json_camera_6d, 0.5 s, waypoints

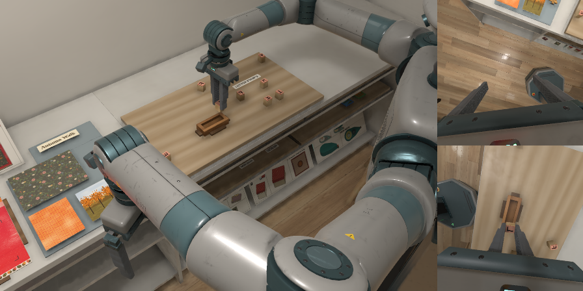R 3 -143 1362, 1 69 73, -69 -52 51, 25. L -141 190 796, 1 69 73, 43 -66 62, 128. Camera 996, -1 -69 -73
{"right": {"position": [0.003, -0.143, 1.362], "rotation": [-0.728, 0.506, -0.463, -0.686, -0.523, 0.506], "gripper": 0.025}, "left": {"position": [-0.141, 0.190, 0.796], "rotation": [-0.903, -0.305, 0.303, 0.430, -0.659, 0.617], "gripper": 0.128}}

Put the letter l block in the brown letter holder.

{"right": {"position": [0.002, -0.131, 1.361], "rotation": [-0.792, 0.448, -0.414, -0.610, -0.570, 0.550], "gripper": 0.015}, "left": {"position": [-0.140, 0.190, 0.796], "rotation": [-0.903, -0.305, 0.302, 0.429, -0.659, 0.617], "gripper": 0.128}}
